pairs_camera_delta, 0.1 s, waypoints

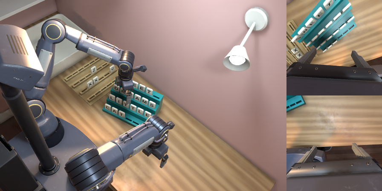R 31 243 1146, -6 60 80, 75 56 -36, 110. L -88 -17 1391, -6 59 80, 29 78 -55, 110. Base. Camera 1342, 6 -59 -80

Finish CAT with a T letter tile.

done
